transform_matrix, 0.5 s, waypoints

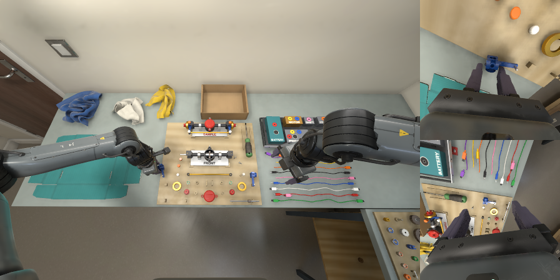R 354 -262 223, 0 0 -100, -94 -33 0, 94. L 400 256 35, 0 0 -100, -96 -29 0, 34. Base. Head 0 66. Camera 219 0 770, 41 0 -91, 0 -100 0
right matrix: 0.332 -0.943 -0.004 0.354 -0.943 -0.332 -0.002 -0.262 0.001 0.004 -1.000 0.223; gripper: 0.094
left matrix: 0.288 -0.958 0.000 0.400 -0.958 -0.288 -0.003 0.256 0.003 0.001 -1.000 0.035; gripper: 0.034
base: 0.000 0.000 0.000
head: -0.002 1.152

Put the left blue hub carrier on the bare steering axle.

right matrix: 0.332 -0.943 -0.003 0.354 -0.943 -0.332 0.005 -0.262 -0.006 0.001 -1.000 0.222
left matrix: 0.293 -0.956 -0.001 0.399 -0.956 -0.293 -0.002 0.257 0.001 0.001 -1.000 0.035; gripper: 0.000
head: -0.007 1.156
